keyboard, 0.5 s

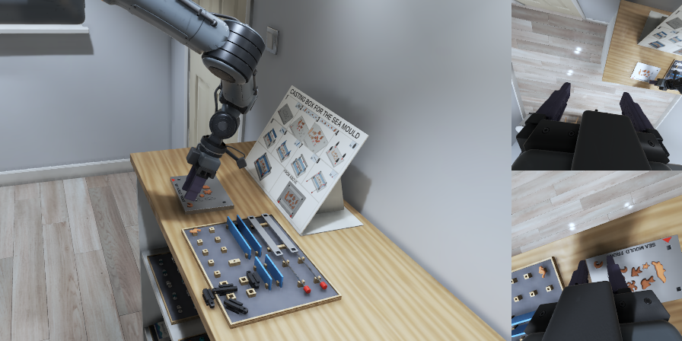R -129 607 1084, -40 91 -10, -26 0 97, 37. L -208 110 1577, 0 100 0, 40 0 -92, 94. Base. Camera 665, 3 44 90, 100 -8 0

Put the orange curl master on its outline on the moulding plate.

R> d7 f1 w4 i9 q18 l19
